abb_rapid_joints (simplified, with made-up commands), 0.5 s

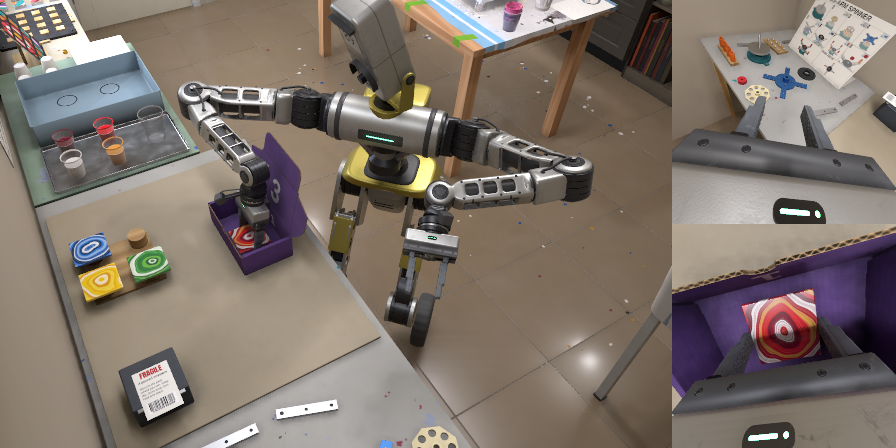R joints 111 75 -121 137 -105 81 104, 324 -295 27, 13 -11 -98, -67 -75 0, 89. L joints 117 54 -109 127 -142 73 89, 528 205 236, 91 7 -41, 8 -100 0, 50. Torso joints 315. Base. Camera 1274 259 1196, -66 -21 -72, -31 95 0
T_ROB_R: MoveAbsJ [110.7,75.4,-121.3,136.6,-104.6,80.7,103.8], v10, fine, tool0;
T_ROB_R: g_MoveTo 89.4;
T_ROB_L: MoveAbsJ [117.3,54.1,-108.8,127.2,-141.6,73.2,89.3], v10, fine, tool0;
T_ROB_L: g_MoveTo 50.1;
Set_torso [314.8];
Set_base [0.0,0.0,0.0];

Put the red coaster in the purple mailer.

T_ROB_R: MoveAbsJ [111.3,75.6,-120.6,136.8,-103.6,81.5,103.6], v10, fine, tool0;
T_ROB_R: g_MoveTo 104.4;
T_ROB_L: MoveAbsJ [120.0,58.3,-109.6,125.9,-129.3,67.2,72.1], v40, fine, tool0;
T_ROB_L: g_MoveTo 46.3;
